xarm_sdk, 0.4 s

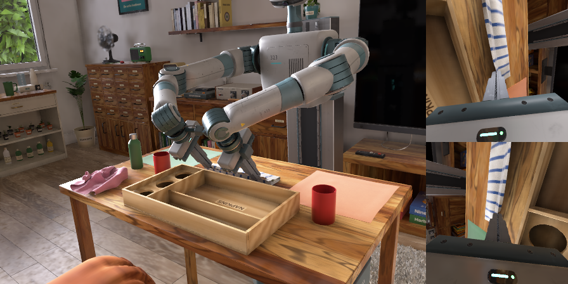R 583 -101 42, -64 0 -77, 77 1 -64, 2. L 585 99 42, -64 0 -77, -77 1 64, 2. Base. Camera 1449 682 460, -73 -63 -28, -64 77 -6
right.set_servo_cartesian([583.1, -100.7, 42.0, -140.1, -0.3, 90.2])
right.set_gripper_position(13)
left.set_servo_cartesian([584.7, 98.8, 42.3, 140.0, -0.1, -90.3])
left.set_gripper_position(13)
base.move(0.0, 0.0, 0.0)

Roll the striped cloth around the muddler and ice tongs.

right.set_servo_cartesian([583.3, -100.6, 41.6, -140.0, -0.3, 90.2])
right.set_gripper_position(166)
left.set_servo_cartesian([584.5, 98.7, 42.4, 140.0, -0.1, -90.3])
left.set_gripper_position(166)
base.move(0.1, 0.0, 0.0)
